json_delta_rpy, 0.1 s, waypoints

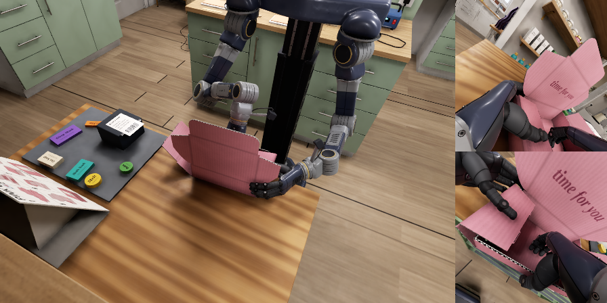R 458 -34 883, -14 -1 -99, 99 6 -14, 58, tips 15 11 124, 21 85 125, 5 83 126, -12 84 122, -27 86 109. L 537 73 936, 14 -98 -15, -99 -14 -1, 85, tips 18 4 125, 21 -96 125, 4 -97 125, -13 -97 121, -28 -96 107. Base. Camera 1065 196 1609, -62 -27 -73, -44 90 4

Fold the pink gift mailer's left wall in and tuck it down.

{"right": {"position": {"x": -4.8, "y": 1.6, "z": -7.5}, "rotation": {"roll": -0.2, "pitch": 2.0, "yaw": 0.3}, "grip": 0.57, "thumb": {"thumb_x": 0.0, "thumb_y": 0.6, "thumb_z": -0.8}, "index": {"index_x": 1.1, "index_y": -2.1, "index_z": 0.0}, "middle": {"middle_x": 0.0, "middle_y": -2.9, "middle_z": 0.0}, "ring": {"ring_x": 0.0, "ring_y": 0.6, "ring_z": 0.0}, "little": {"little_x": 0.1, "little_y": 0.1, "little_z": 0.0}}, "left": {"position": {"x": 0.4, "y": -5.9, "z": -3.7}, "rotation": {"roll": 0.4, "pitch": -0.1, "yaw": -0.3}, "grip": 0.87, "thumb": {"thumb_x": -9.7, "thumb_y": -1.6, "thumb_z": -0.3}, "index": {"index_x": 0.0, "index_y": -0.9, "index_z": 0.0}, "middle": {"middle_x": -0.2, "middle_y": 1.7, "middle_z": 0.0}, "ring": {"ring_x": -0.1, "ring_y": 0.2, "ring_z": 0.0}, "little": {"little_x": 0.4, "little_y": -1.8, "little_z": -0.3}}, "base": {"forward": 0.1, "left": 0.0, "turn_left": 0.0}}
